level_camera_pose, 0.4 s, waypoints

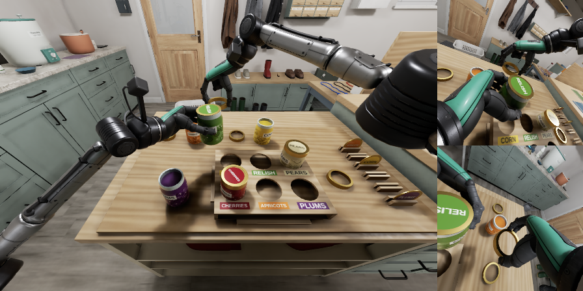R -4 226 488, 4 100 3, -92 2 39, 66, tips 15 5 125, 24 85 126, 6 86 125, -10 41 57, -22 42 51. L -28 231 355, 91 37 17, 18 1 -98, 65, tips 15 -7 125, 21 -87 125, 4 -88 126, -13 -85 121, -27 -84 109. Base. Head 0 30. Camera 434, 0 67 75, 100 0 0
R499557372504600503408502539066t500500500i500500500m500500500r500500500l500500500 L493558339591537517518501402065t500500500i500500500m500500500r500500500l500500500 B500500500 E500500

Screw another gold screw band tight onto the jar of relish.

R504539357505600505401506485051t501515500i499494500m500492499l501499500 L511557333593537503502501400051t502467495i500519499m500510499r500504500
